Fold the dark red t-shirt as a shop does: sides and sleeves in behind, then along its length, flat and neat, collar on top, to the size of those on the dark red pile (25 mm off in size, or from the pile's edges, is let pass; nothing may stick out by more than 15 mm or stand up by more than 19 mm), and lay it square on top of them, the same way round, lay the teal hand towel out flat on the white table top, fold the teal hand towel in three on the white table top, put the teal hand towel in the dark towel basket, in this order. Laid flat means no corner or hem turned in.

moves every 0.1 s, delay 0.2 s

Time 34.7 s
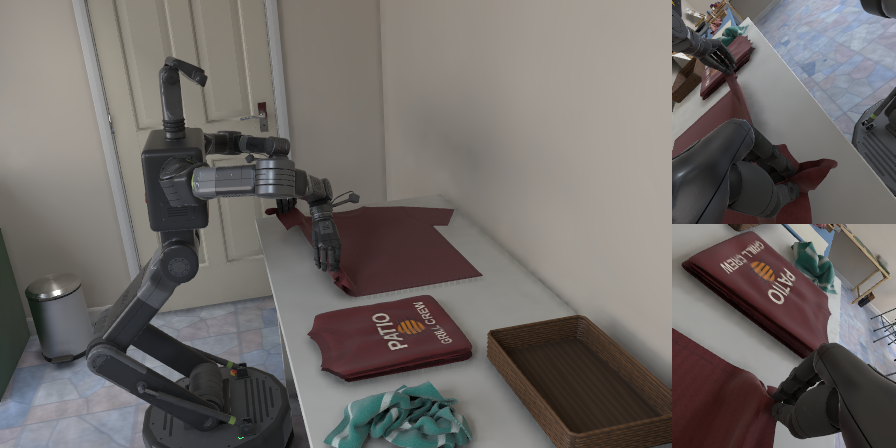C523 R484703645500600501518501402000t514541624i519553626m505546623r488547622l473549610e454621605 L440695754500600500482500598002t515465625i521448626m503448626r487452622l472451610e387655834

L523483504
L524485503
L523487503
R499499500 L521490503
L516492503
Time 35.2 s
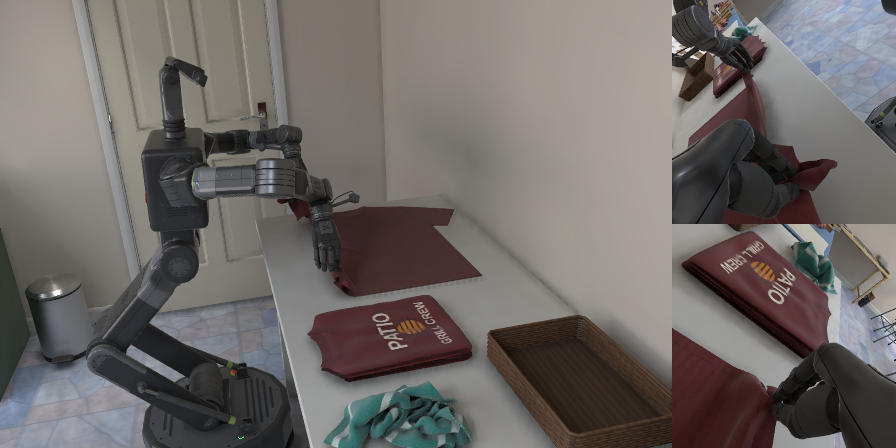C523 R485703645500600501518501402000t514541624i519553626m505546623r488547622l473549610e454621605 L452687756499600500482500598002t515465625i521448626m503448625r487452622l472451610e396654831

L510495502e508495497
L504497501
L501498500
hold
L499499500
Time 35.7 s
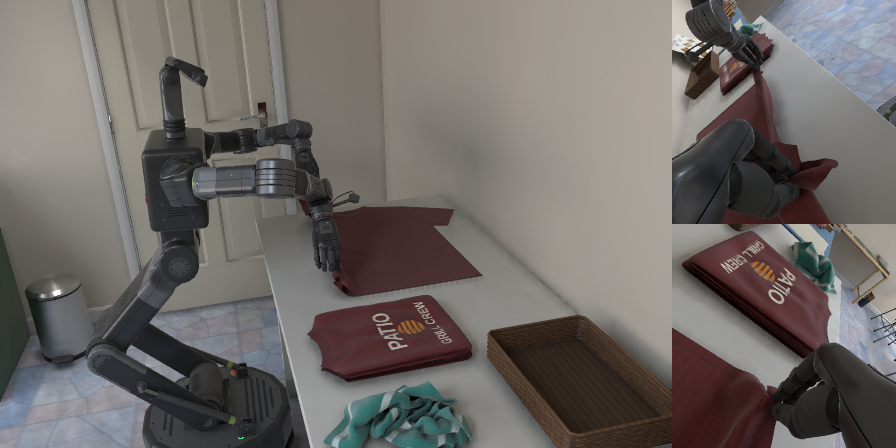C523 R484703645500600501518501402000t514541624i519553626m505546623r488547622l473549610e454621605 L460684757499600500482500598002t515465625i521448626m503448625r487452622l472451610e402653829

hold
hold
hold
L498499500
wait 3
R501499500500500501500 L502499500500500502500
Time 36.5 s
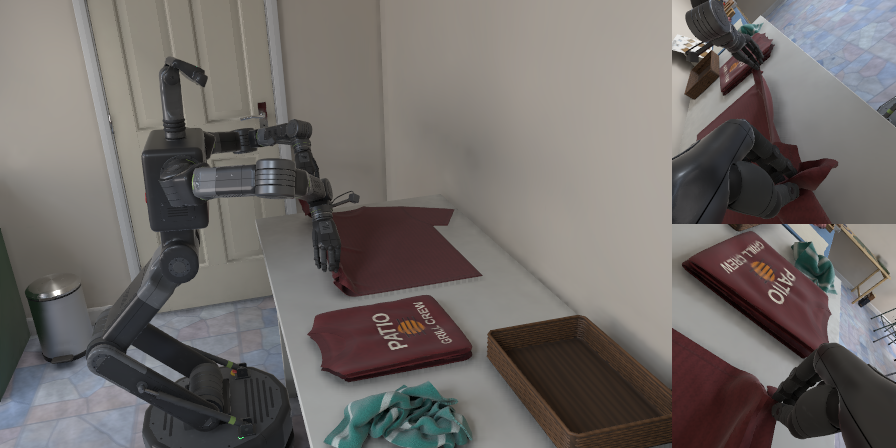C523 R484703645500600501518501402000t514541624i519553626m505546623r488547622l473549610e454621605 L460684757500600500482500598002t515465625i521448626m503448625r487452622l472451610e401653829

R504498501499500503500 L505499501500500504500
R507498501499500506500 L509498501499500507500
R509498501499499508500 L511498502498499509500
R511498502498499509500 L514498502498499511500
R513497503498500510500 L516498503498500512500
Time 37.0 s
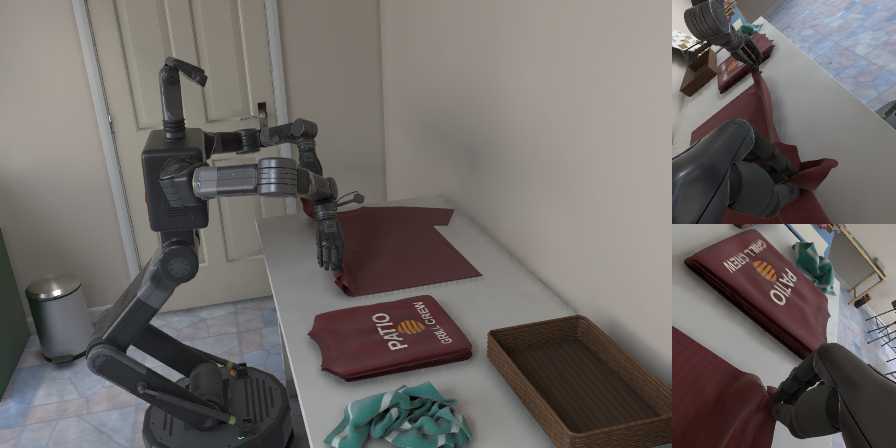C523 R487702646492600499518501402000t514541624i519553626m505546623r488547622l473549610e455621608 L463684758490600499482500598002t515465625i521448626m503448625r487452622l472451610e406653827

R513497503498500511500 L517498503498500513500
R513498502498500511500 L518498503498500513500
R513498502498500511500 L518499502498500513500
R513498502498500511500 L517498502498500513500
R512498502498499510500 L514498502499500512500
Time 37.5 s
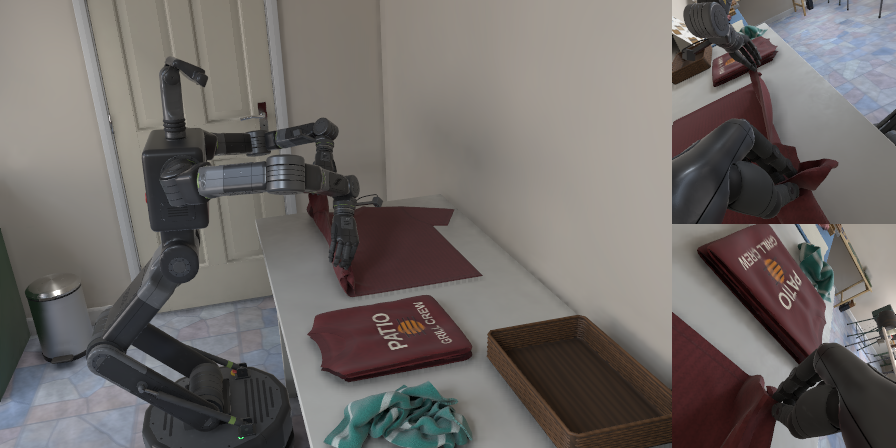C523 R493702647474597495518500402000t514541624i519553626m505546623r488547622l473549610e459622614 L471683759470595494482500598002t515465625i521448626m503448625r487452622l472451610e415654820

R510498502498499508500 L512498502499500510500
R507498501499500506500 L509499501499500507500
R504498500500500504500 L506499501500500505500
R502498500 L502499501500500503500
L500499500
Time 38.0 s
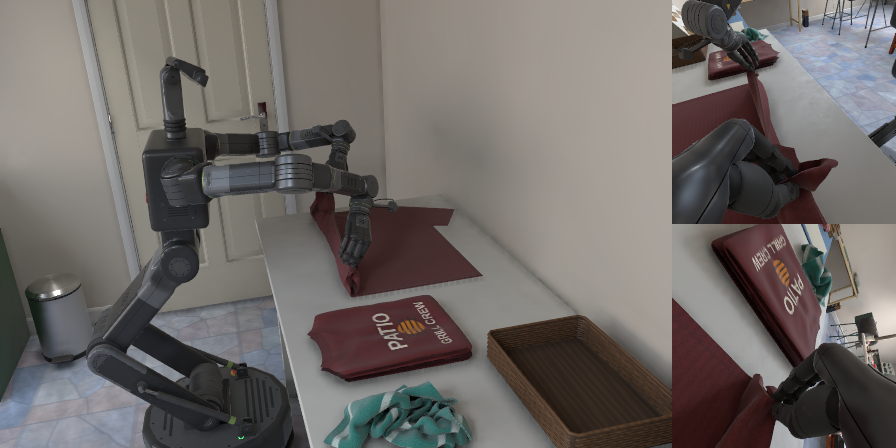C523 R498701648460591492518500402000t514541624i519553626m505546623r488547622l473549610e463625623 L477683760453588491482500598002t515465625i521448626m503448626r487452622l472451610e425653811

R499499500
hold
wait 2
R498499500
R496499499 L497498500 B502500500
R495499499 L495498499 B504500500
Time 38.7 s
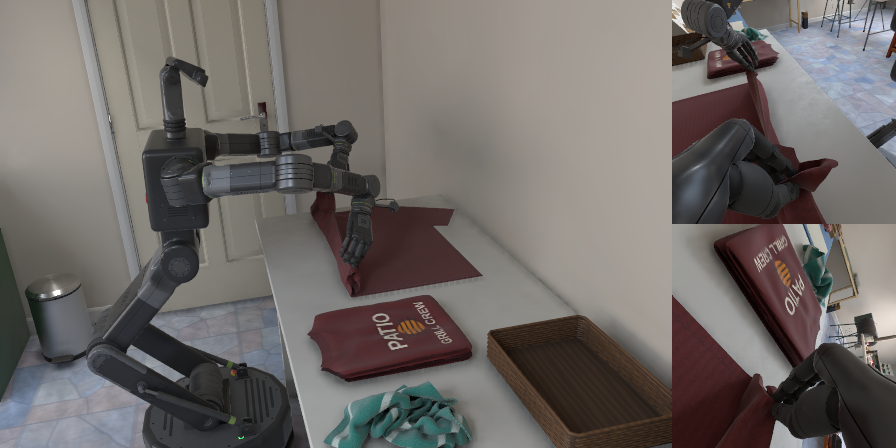C523 R499701648459591492519500402000t514541624i519553626m505546623r488547622l473549610e463625624 L478683760451587491481500598002t515465625i521448626m503448626r487452622l472451610e427653809

R494499499 L494499499 B506500500
R493499499 L493500499 B507500500
R491499498 L491499499 B508500500
R490499498 L489499499 B509500500
R488498498 L487499498 B511500500
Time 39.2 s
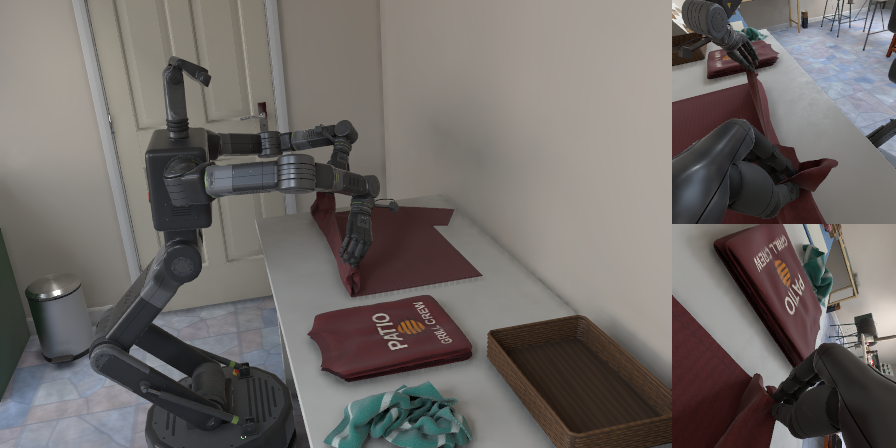C523 R498701648459591492519500402000t514541624i519553626m505546623r488547622l473549610e465625623 L478683760451587491481499598002t515465625i521448626m503448626r487452622l472451610e427653811

R487498498 L487499498 B512500500
R486499498 L486499498e492499509 B513500500
R485500498499500501500 L485499498 B514500500
R484499497 L484499498 B515500500
R483499497 L483499497 B516500500
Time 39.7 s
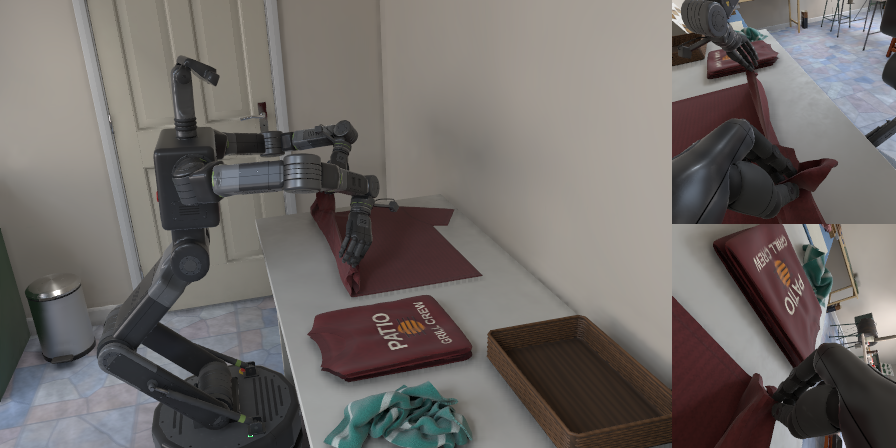C523 R498701648459591492519500402000t514541624i519553626m505546623r488547622l473549610e469624620 L477683760451587491481499598002t515465625i521448626m503448626r487452622l472451610e429654816

R483499497 L483499497 B516500500
R483499497e496495493 L483499497 B516500500
R482499497 L482498497 B516500500
R482499497 L482499498 B517500500
R482498497 L482499498 B517500501
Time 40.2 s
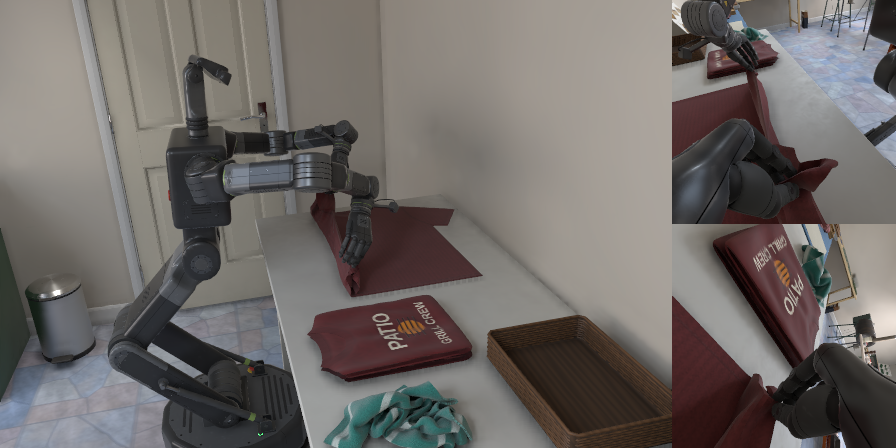C523 R498701648459591492519499402000t514541624i519553626m505546623r488547622l473549610e475623617 L477683760451587491482499598002t515465625i521448626m503448626r487452622l472451610e432655822

R483499497 L483499497 B517500501
R483499497 L483499497 B516500500
R483499497 L482499497 B516500499
R483499497 L483499497 B515500500
R484499498 L484498498 B515501500
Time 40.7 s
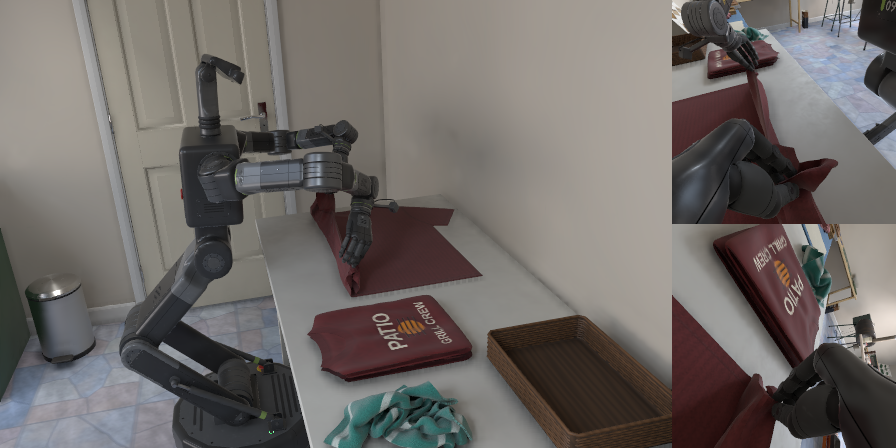C523 R498701648458591492519500402000t514541624i519553626m505546623r488547622l473549610e482622614 L477683760451587491481499598002t515465625i521448626m503448626r487452622l472451610e435656828

R485499498 L485499498e491497506 B514501500
R487499498 L486499498 B513500500
R487499498 L488499498 B512500500
R488500497 L488499498 B511500500
R490499498 L490499498 B509500500
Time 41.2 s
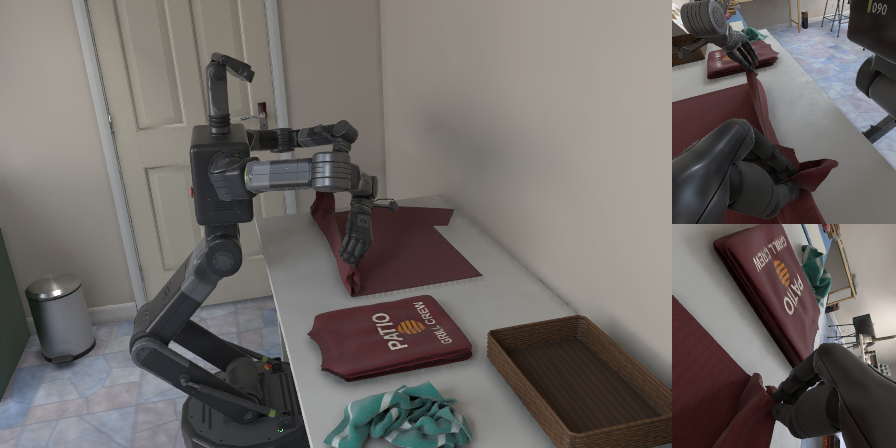C523 R498701648458591492519499402000t514541624i519553626m505546623r488547622l473549610e488622612 L477682760451587491481500598002t515465625i521448626m503448626r487452622l472451610e438656833

R491499499 L491499499 B508500500
R493499499 L493499499 B506500500
R495499499 L494499499 B505500500
R496499499
R497499499 L497499500 B502500500
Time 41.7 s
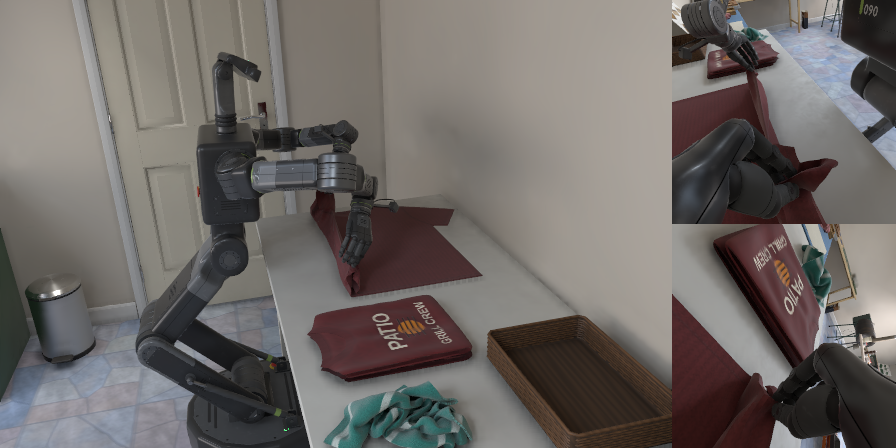C523 R498701648458591492519500402000t514541624i519553626m505546623r488547622l473549610e491622611 L477683760451587491481500598002t515465625i521448626m503448626r487452622l472451610e439656835

L498499500
hold
hold
L499499500
hold
hold
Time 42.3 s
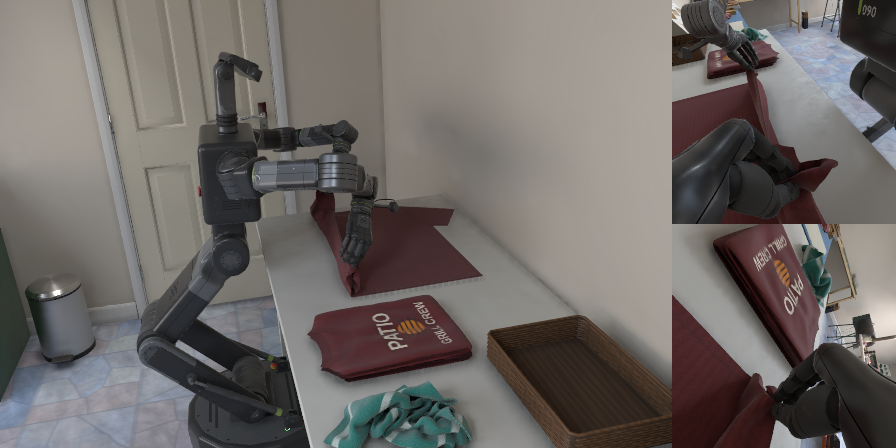C523 R498701648458590492519500402000t514541624i519553626m505546623r488547622l473549610e492622611 L477682760451587491481500598002t515465625i521448626m503448626r487452622l472451610e439656835

hold
R501499500500500501500 L502500500500500501500
R503500500500500502500 L506500501500500502500
R506501501500500503500 L512501502499500504500
R508501502499500504500 L516503502499500505500
R510501502499500505500 L518505503499500507500
R512502502499500506500 L520506503499500508500
R512503502499500506500 L520507503499500508500
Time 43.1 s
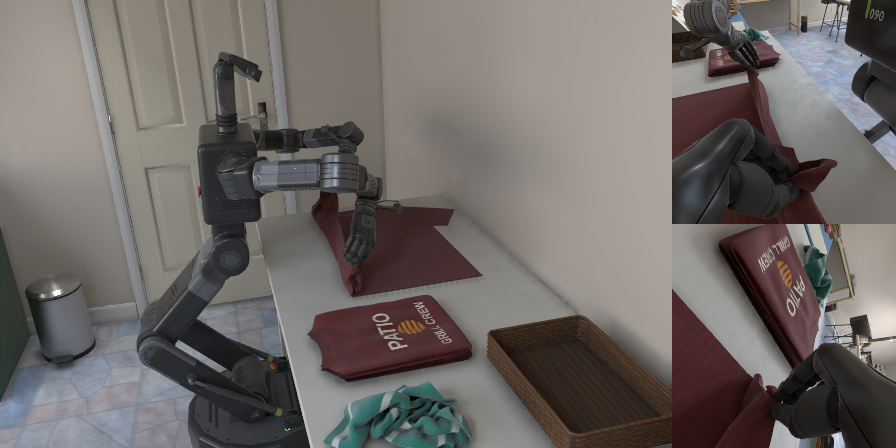C523 R501701649454588491519500402000t514541624i519553626m505546623r488547622l473549610e494623614 L483684761445583490481500598002t515465625i521448626m503448626r487452622l472451610e445658832

R511504501499500506500 L519508503499500507500
R510504501500500506500 L518508503499500507500
R510504502500500505500 L518509503499501507500
R510505502499500505500 L517510502499501507500
R509505501499500504500 L516511502499500506500
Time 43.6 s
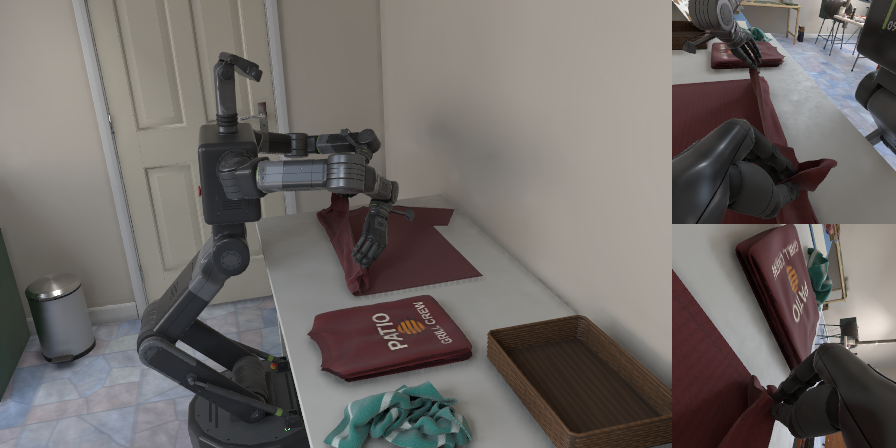C523 R507703650444582490518500402000t514541624i519553626m505546623r488547622l473549610e497626620 L493688763434574488481500598002t515465625i521448626m503448626r487452622l472451610e454661824

R508506501499500504500 L515512502499500505500
R508506501499500504500 L514513503500500504500
R508507501499500504500 L514514502500500504500
R508508501499500503500 L514516502500500505500
R508508501500500503500 L514517502499500505500
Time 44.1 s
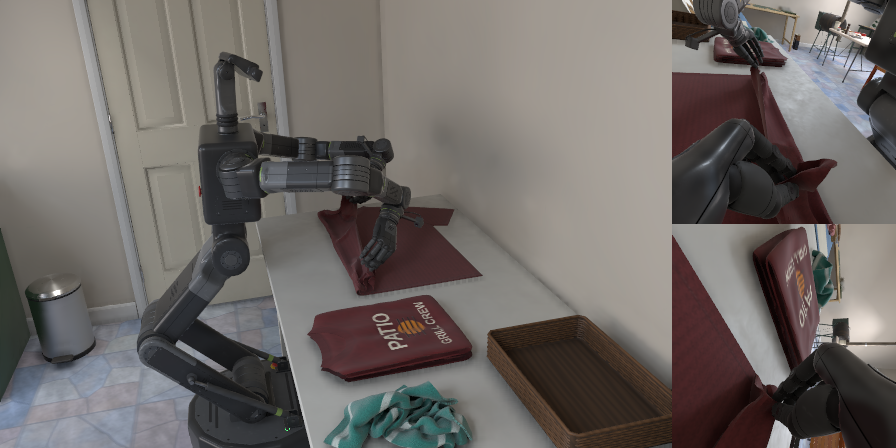C523 R512706651438577488518500402000t514541624i519553626m505546623r488547622l473549610e499629625 L500694765427567487482500598002t515465625i521448626m503448626r487452622l472451610e460663817

R507508501500500504500 L512518502499500505500
R506508501499500504500 L510517502500500504500
R504507501499500503500 L508515501500500503500
R503505501 L506511501500500502500
R502503500500500501500 L503508501500501502500
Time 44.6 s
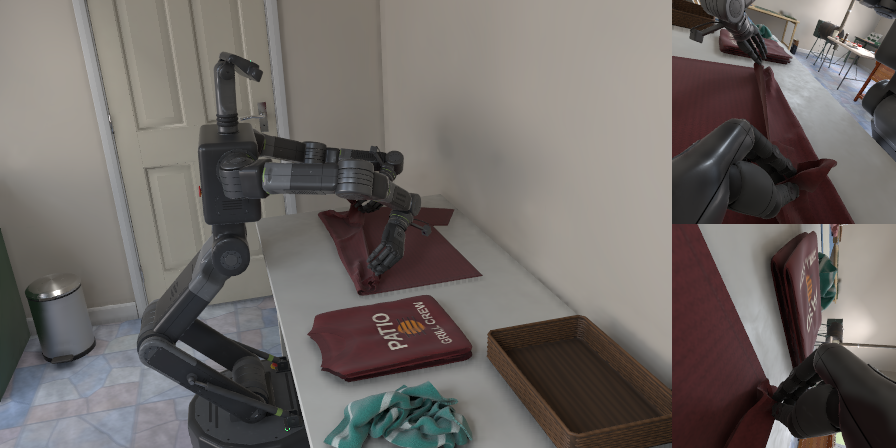C523 R516711651432572488518500402000t514541624i519553626m505546623r488547622l473549610e502634630 L507703766421560485481500598002t515465625i521448626m503448626r487452622l472451610e468665806

hold
L500500500
R499499500
hold
hold
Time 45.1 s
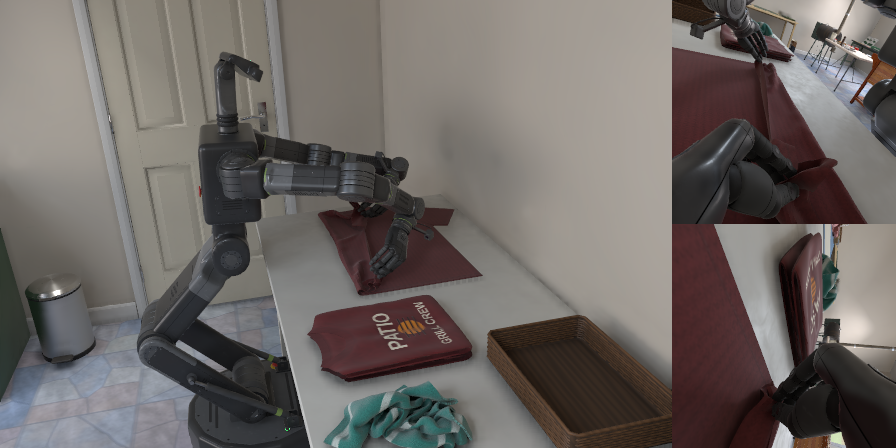C523 R517713651431571487518500402000t514541624i519553626m505546623r488547622l473549610e502635632 L510706766419557485482500598002t515465625i521448626m503448626r487452622l472451610e472665800

hold
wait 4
R498499500 L496499500
L494498499
R497499500 L492498499500499500500
R496499500 L490498499e493501513
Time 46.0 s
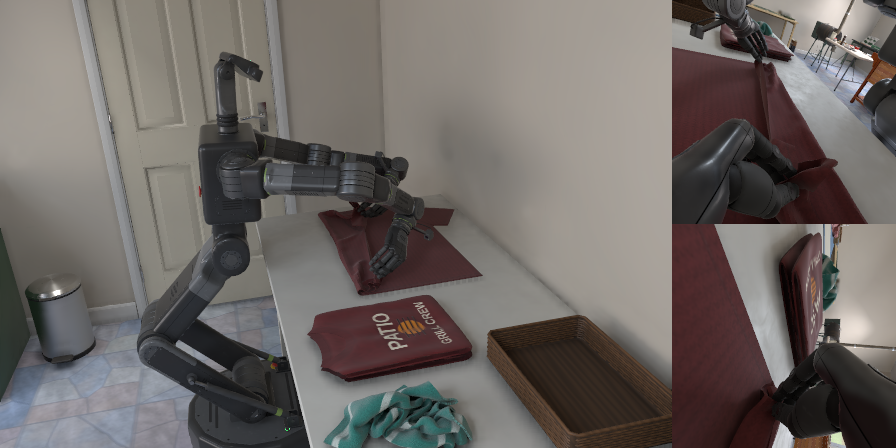C523 R517713651431571487518500402000t514541624i519553626m505546623r488547622l473549610e502635632 L509706766419557486482500598002t515465625i521448626m503448626r487452622l472451610e471666801

R496499499 L489499499
R496499499 L489499498
R497499499499499501500 L490500498
R497500500 L492501499
R498501500500500500500 L494504499
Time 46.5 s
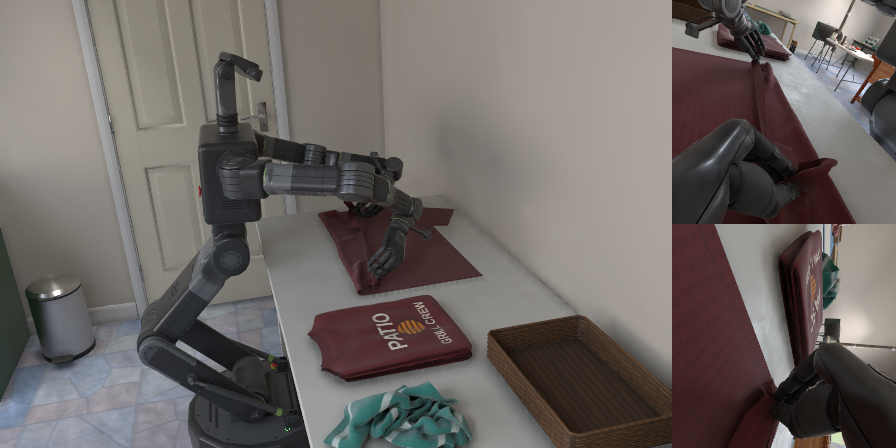C523 R515713651431571487518500402000t514541624i519553626m505546623r488547622l473549610e502635631 L504706765419557485481500598002t515465625i521448626m503448626r487452622l472451610e467667806

R498502500 L495506499
L496506500
R499501500 L497504500
L498502500
hold
